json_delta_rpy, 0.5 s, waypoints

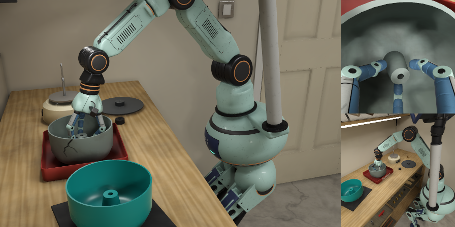R 544 158 65, 22 5 -97, 90 -39 18, 48, tips 0 -32 146, 28 16 147, -28 16 146. Base. Camera 568 1246 585, -26 -89 -38, -96 28 0

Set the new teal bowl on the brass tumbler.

{"arm": {"position": {"x": 0.0, "y": 0.0, "z": 14.7}, "grip": 0.40, "thumb": {"thumb_x": 0.0, "thumb_y": -4.7, "thumb_z": -0.1}, "index": {"index_x": 4.6, "index_y": 2.7, "index_z": -0.1}, "middle": {"middle_x": -4.2, "middle_y": 2.7, "middle_z": -0.1}}, "base": {"forward": 0.2, "left": -0.1, "turn_left": 0.0}}
